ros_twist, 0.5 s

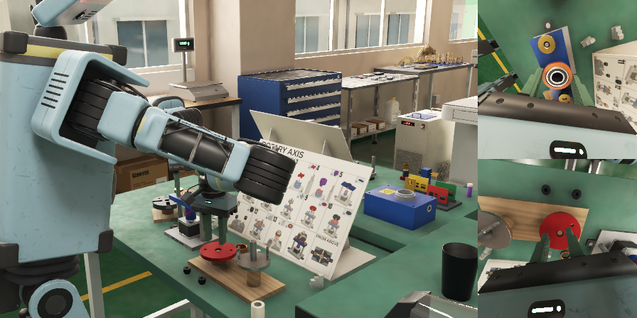R 313 -203 92, 1 0 -100, -32 95 0, 33. L 375 -2 149, 0 1 -100, 87 -50 0, 55. Base. Camera -389 -1135 643, 62 73 -28, 76 -65 -2

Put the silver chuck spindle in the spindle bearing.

right_twist: {linear: {x: 0.001, y: -0.003, z: 0.006}, angular: {x: 0.00, y: 0.00, z: -0.05}}
right_gripper: {position: 0.033}
left_twist: {linear: {x: 0.001, y: 0.003, z: 0.010}, angular: {x: 0.00, y: 0.00, z: 0.00}}
left_gripper: {position: 0.070}
cmd_vel: {linear: {x: 0.000, y: 0.000}, angular: {z: 0.000}}
